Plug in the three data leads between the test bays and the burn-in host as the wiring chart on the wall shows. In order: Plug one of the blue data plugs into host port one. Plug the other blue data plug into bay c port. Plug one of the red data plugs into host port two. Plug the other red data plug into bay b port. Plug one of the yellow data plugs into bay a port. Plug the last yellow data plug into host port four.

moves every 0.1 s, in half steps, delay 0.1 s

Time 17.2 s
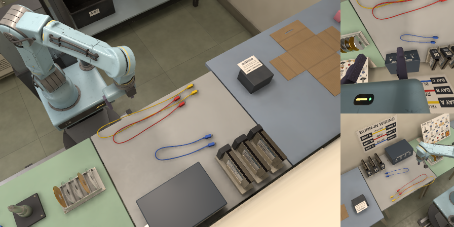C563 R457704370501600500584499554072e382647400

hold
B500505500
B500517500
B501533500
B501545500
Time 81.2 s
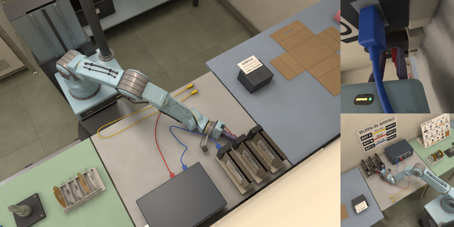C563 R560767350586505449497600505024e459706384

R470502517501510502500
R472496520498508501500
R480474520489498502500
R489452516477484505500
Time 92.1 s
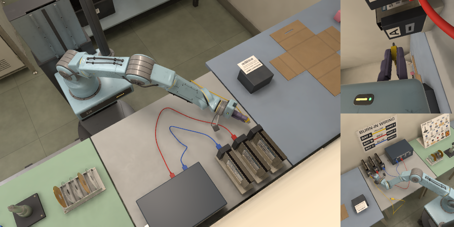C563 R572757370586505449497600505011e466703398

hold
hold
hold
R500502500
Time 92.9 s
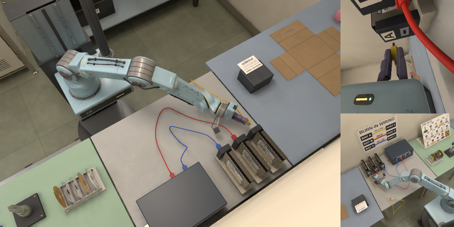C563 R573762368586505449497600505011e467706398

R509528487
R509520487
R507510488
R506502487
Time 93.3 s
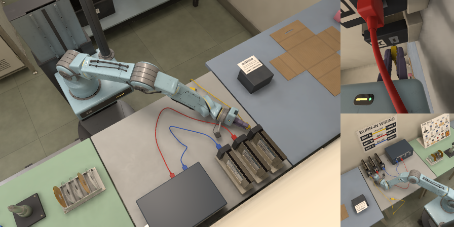C563 R575767365586505449497600505011e469712397

R507500488
R507500488
R507500488
R508500486
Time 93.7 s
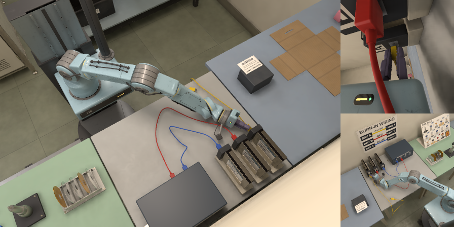C563 R576767363586505449497600505011e469714396

R509500485
R508500483
R508500483
R510500482
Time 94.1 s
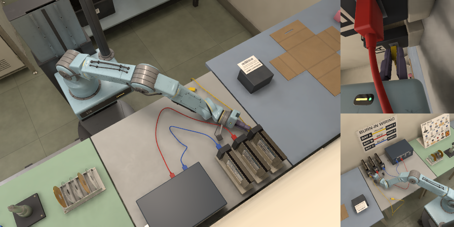C563 R576767363586505449497600505011e469715396

R509498480
R506498484
R505498482
R509498480
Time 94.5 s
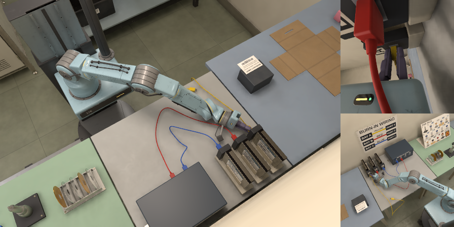C563 R577767362586505449497600505011e469715396

R508498479
hold
R509498477
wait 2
R501500494
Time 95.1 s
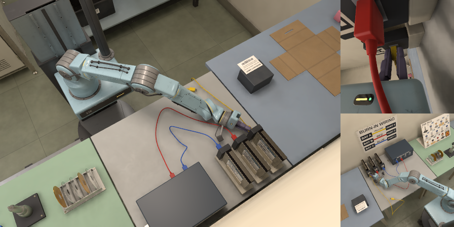C563 R577767362586505449497600505011e469715396

R500498493500502500519
hold
hold
hold
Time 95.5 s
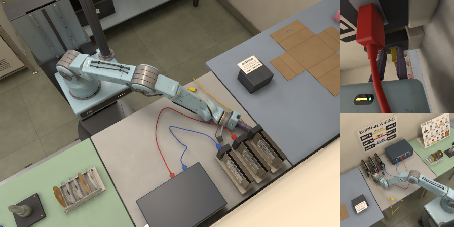C563 R577767361586505449497600505029e469715395

R499498498500502500500
R488500503500506500500
R477504508501510502500
R470502517501510502500
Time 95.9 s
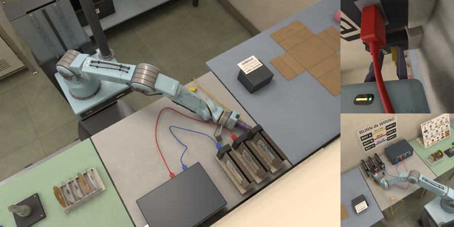C563 R575767361584505446497600505030e469714396

R471498521504510502500
R480480517515504505500
R487462513530500509500
R486452511536498512500
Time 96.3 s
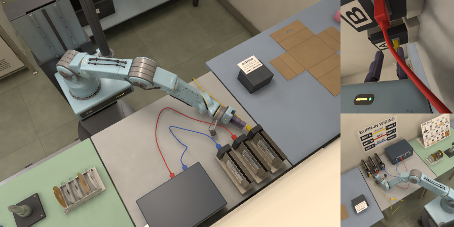C563 R570765365581512443494599513030e468707398

R486456519536498512500e464434499
R482466523535500513500e466442503
R477476527536500515500e470446509
R471492533537500514500e474452514
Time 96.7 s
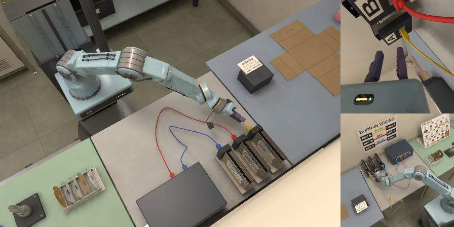C563 R566756370580535450485591540030e460693398

R469508537535502513500e479462516
R463518543535504513500
R456522550535506513500
R449532554535508513500
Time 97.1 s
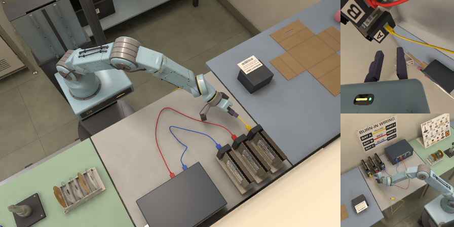C563 R559758378575554461478575563030e455684402

R446538560535510513500
R437538569535512513500e483472518
R431528575533514510500e479470516
R427516575530520509500e475464523
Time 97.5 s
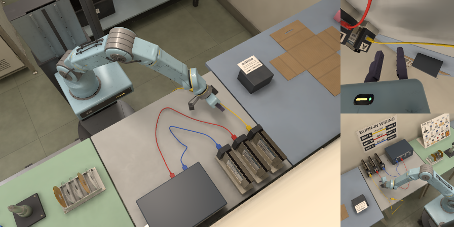C563 R546766393566569472478554582030e452677406

R426508581529522508500
R427504582528524503500
R427502582527526502500
R432500576526526500500
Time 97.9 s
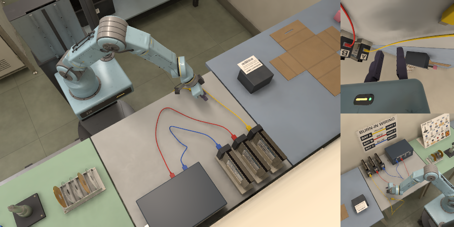C563 R530767410560577478492533594030e446669411

R442500565528526499500
R452502554529524498500
R462502545529520498500
R474500531527516497500
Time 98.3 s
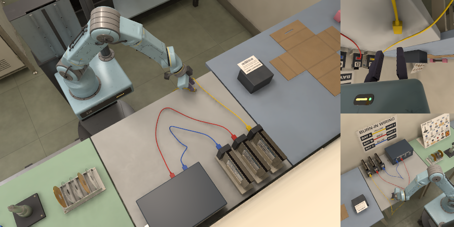C563 R518767424557580484510512599030e440664416

R486500516521512499500
hold
R499500503503500501500
R500500500
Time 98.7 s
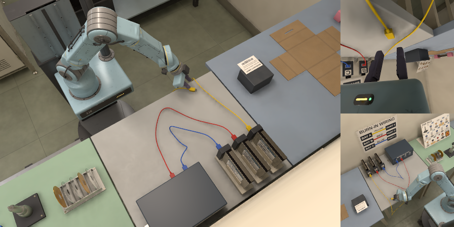C563 R515767427557582490517501598030e438663414

hold
R502502499
R506508498499502498500
R510516496501504497500
R511526495502504499500e524524478
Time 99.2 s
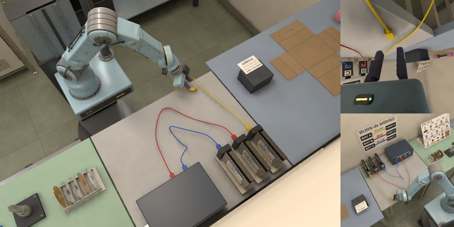C563 R516768427557581489518500598030e439663414

R511532495500504500500
R511534498
R509532499
R506524498
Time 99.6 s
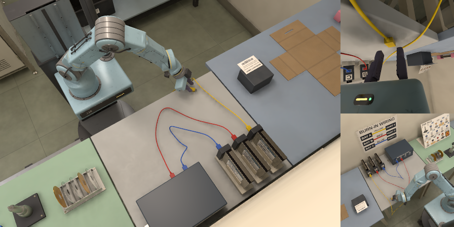C563 R518775426557581488520500598030e445669410

R502514499499500498495
R501506497
R498502494
hold
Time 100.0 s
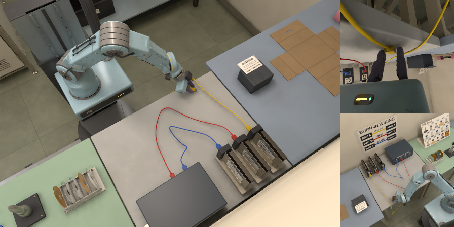C563 R519778426558581488520500598025e447672408

hold
hold
R500500500501500502475
hold
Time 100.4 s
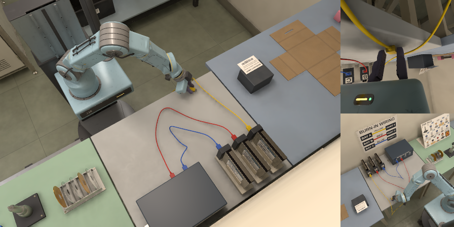C563 R519778425558581488520500598025e447672408

hold
hold
hold
hold
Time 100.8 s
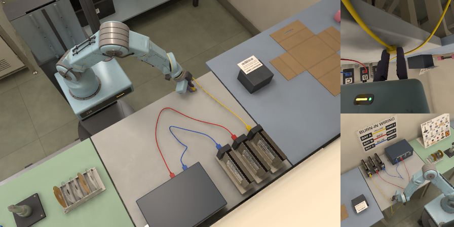C563 R519778425557581488520500598017e447671408

hold
hold
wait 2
R493480485500510500500
R487458468499518503500
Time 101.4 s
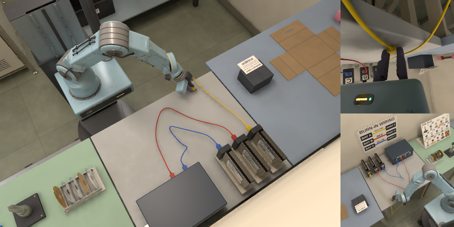C563 R519778425557581488521500598017e447671408

R475452445502522506500e455458519
R468458423500526507500e451462505
R461472409499524506500
R458486408499520506500
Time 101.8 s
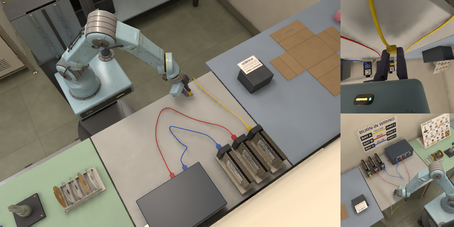C563 R513768411551583478538501592017e438663411

R459496405500518504500
R458498404499518503500
R457498406498516501500
R457498406497514502500
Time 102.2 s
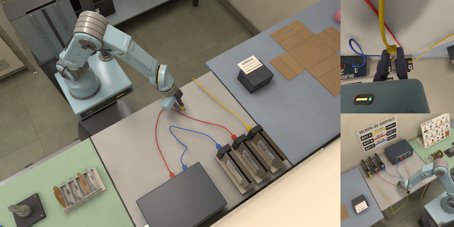C563 R503767391546584471550502586017e431660407

R458498404498514501500
R460496407498514501500e474498467
R458494408498514501500
R459492405498514501500
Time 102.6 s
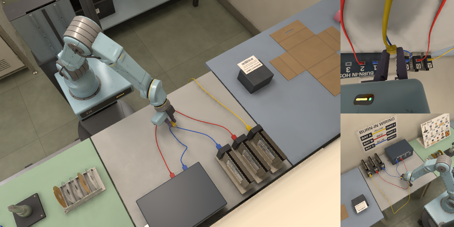C563 R494766370541584465559504581017e425659400

R461488409498512501500
R460486407500512500500
R458484408499512498500
R460484407499512498500
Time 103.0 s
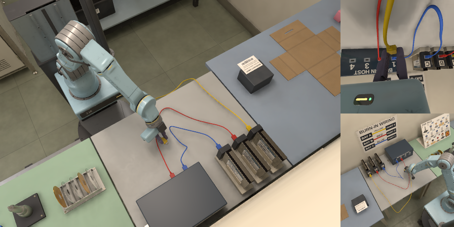C563 R485764350538584461566504575017e420659395

R460484407499512498500
R460484407499514498500
R460484407498514497500
R461486409498514497500
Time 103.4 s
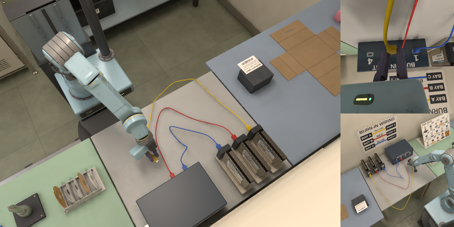C563 R476760329535583457574504568017e412660386

R459488405500518496500
R459490410500520496500
R469492429500520496500
R480494454500518496500
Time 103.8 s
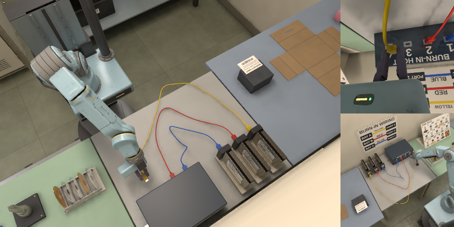C563 R467758310531582452582502557017e403664376

R490496478500510496500
hold
R499498498500502500500
hold
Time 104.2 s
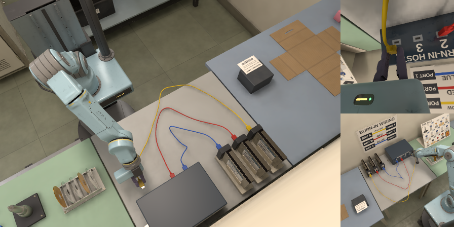C563 R465757305530581450586500552017e402666374

hold
R502504499
R506516494
R510528489
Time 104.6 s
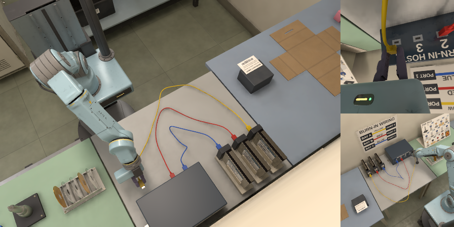C563 R465758305530581450586500551017e402666373

R510534486501498502500
R510532486
R510524486
R510516489
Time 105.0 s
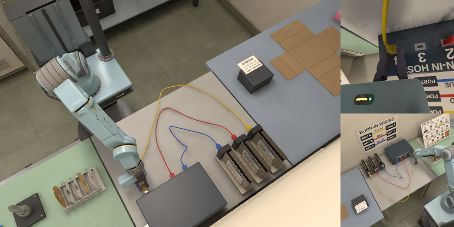C563 R468765302529582451585500552017e406670369

R507506488
R507502488
R507500488
R507500488
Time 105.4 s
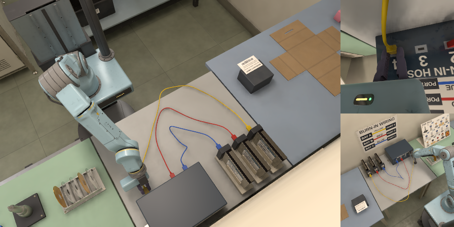C563 R469766300529582451585500552017e407673367

R508500486
R509502487
hold
R508502490499500498500
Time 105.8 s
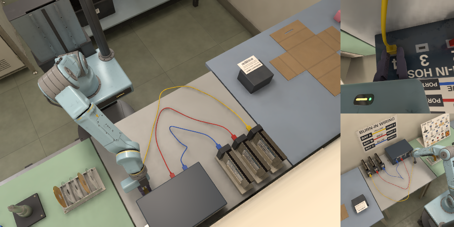C563 R470766299529583451586501552017e406675365

R507502488
R509502487
R508502490500500500500
R506500491
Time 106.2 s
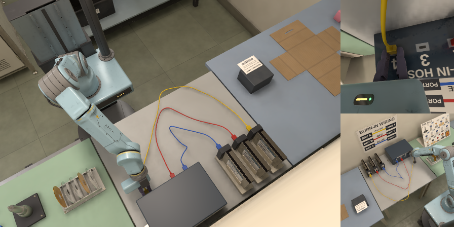C563 R470766298529583451586500551017e406675365

R507500488
hold
R509502487
R510502486499500498500
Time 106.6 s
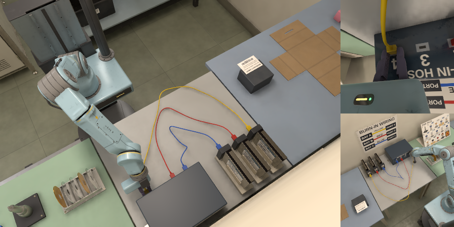C563 R470766298528583452586501551017e406676364

hold
R509502485
hold
R509502485497500499500
hold
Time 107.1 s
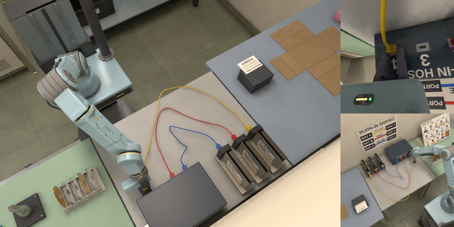C563 R470766298527584453586501551017e405676363

hold
R502502499499500498500
R502502499498498497523
hold
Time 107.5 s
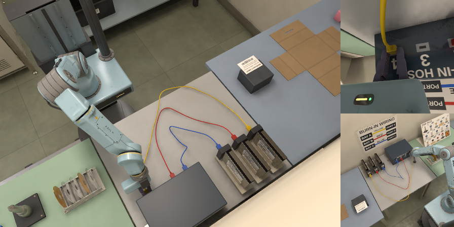C563 R470766298527584453586501550017e405676364

hold
hold
hold
hold
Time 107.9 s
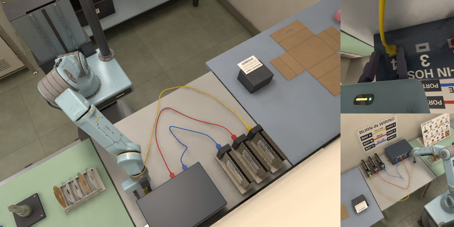C563 R471766298528583452586500551040e406676364

R498498501
R500490504
R500480507
R496474512
R492470514
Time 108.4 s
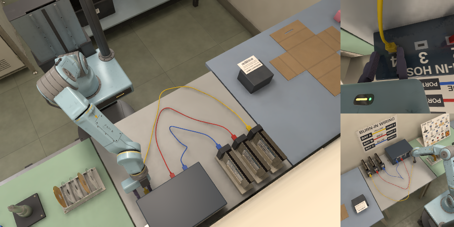C563 R471764298528583452586500551040e405674365

R489452516
R489430519
R488420522
R486420523
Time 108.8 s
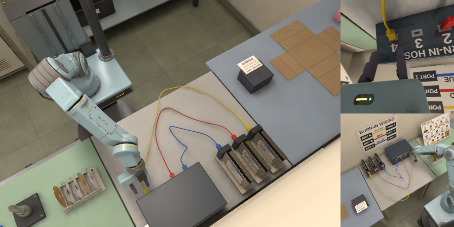C563 R469753302528583452586500551040e399668370

R485422524
R484426527
R484442527e481468541
R486460523
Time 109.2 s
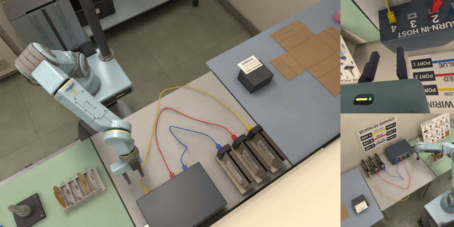C563 R465736308528583452586500551040e392661378

R493480512
R497494502
hold
hold
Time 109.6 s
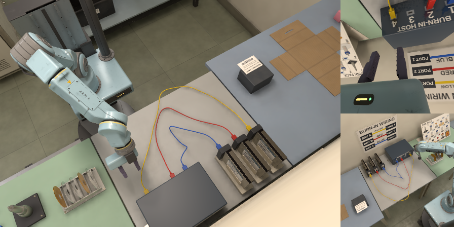C563 R463730311528583452586500551040e390657382

hold
hold
hold
hold
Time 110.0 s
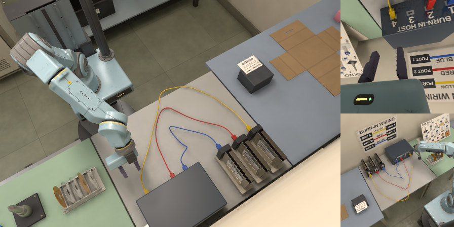C563 R463730311528583452586500551040e390657382

hold
hold
hold
hold
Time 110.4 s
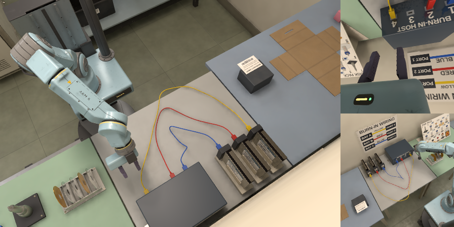C563 R463730311528583452586500551040e390657382

done
